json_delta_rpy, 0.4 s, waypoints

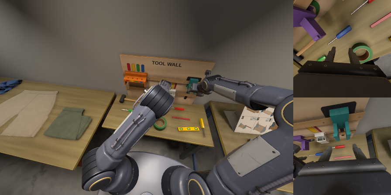R 578 -238 1056, 56 -1 -83, -5 -100 -2, 68. L 544 -2 902, 7 10 -99, -65 -75 -12, 42. Base. Camera 50 11 1548, 65 11 -76, 17 -99 0

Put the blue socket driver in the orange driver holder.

{"right": {"position": {"x": -100.0, "y": 20.9, "z": -67.4}, "rotation": {"roll": 3.3, "pitch": 5.3, "yaw": -8.8}}, "left": {"position": {"x": 0.3, "y": -26.3, "z": -29.4}, "rotation": {"roll": 6.3, "pitch": 10.6, "yaw": -26.8}}, "base": {"forward": -0.2, "left": -0.1, "turn_left": 0.0}}
